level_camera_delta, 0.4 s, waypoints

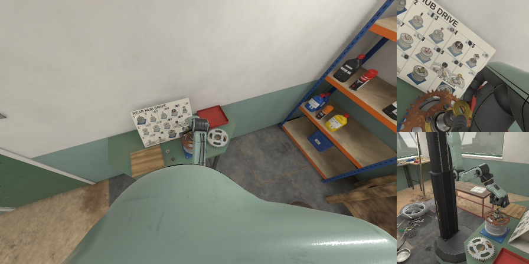R -41 771 494, 0 100 0, -26 0 97, 17, tips 22 31 129, 23 80 131, 8 53 76, -13 51 68. Base. Head -14 58. Camera 993, 0 84 53, 100 0 0

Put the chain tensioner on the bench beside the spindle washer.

R452492517500500500485t500507497i501492497m500500500r500501500
